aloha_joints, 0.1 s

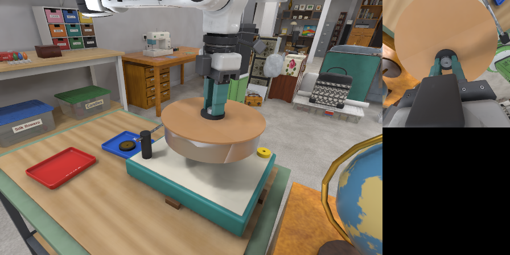R joints -3 82 -90 96 -98 91 -56, 615 376 1030, 0 0 -100, -41 -91 0, 28. Torso joints 508. Base. Camera 981 618 1208, -67 -57 -47, -66 75 4
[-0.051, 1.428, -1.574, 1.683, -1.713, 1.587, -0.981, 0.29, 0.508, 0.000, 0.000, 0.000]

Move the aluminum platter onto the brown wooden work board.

[-0.006, 1.446, -1.525, 1.610, -1.696, 1.622, -1.102, 0.00, 0.509, 0.000, 0.000, 0.000]
